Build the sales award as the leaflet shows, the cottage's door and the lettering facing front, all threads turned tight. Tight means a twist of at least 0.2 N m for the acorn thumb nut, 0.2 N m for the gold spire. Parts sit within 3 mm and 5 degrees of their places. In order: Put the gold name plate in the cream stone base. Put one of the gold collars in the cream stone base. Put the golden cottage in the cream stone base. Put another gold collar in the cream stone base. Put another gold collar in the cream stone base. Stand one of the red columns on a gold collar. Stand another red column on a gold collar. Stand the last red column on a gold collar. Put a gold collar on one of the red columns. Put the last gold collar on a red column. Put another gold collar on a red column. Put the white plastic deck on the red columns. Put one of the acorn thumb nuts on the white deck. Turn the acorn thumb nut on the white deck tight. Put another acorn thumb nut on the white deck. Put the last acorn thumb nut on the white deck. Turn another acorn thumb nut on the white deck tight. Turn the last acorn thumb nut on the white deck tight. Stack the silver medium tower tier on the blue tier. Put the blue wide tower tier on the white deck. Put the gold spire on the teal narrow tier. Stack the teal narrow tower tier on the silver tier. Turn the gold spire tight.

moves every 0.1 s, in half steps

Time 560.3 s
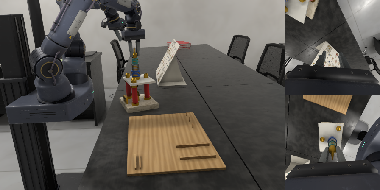C518 R482551576500600500406500466025e445473510 L465536634530590533426500567042e381476655

R500498497500618500500
R500498497500618500500
R500498497498618499500
R500498497498618499500
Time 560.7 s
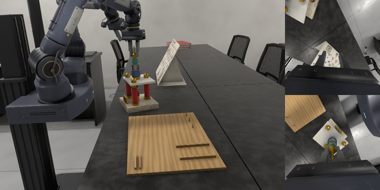C518 R482551576500600500411500546025e440470514 L465536634530590533426500567042e381476655

R500498497500620500500
R500498497501618498500
R500498497498618499500
R500498497498618499500
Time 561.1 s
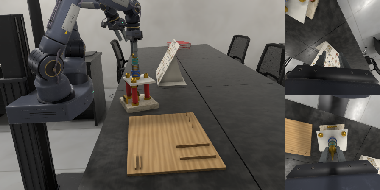C518 R482551576499600500475500597025e435468518 L465536634530590533426500567042e381476655

R500498497498620499500
R500498497498620499500
R500498497498616499500
R500498497498618499500
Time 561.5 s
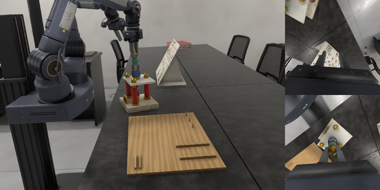C518 R482551576499600500556500583025e431467523 L465536634530590533426500567042e381476655

R500498497498616499500
R500498497500618500500
R500498497500620500500
R500498497498618499500
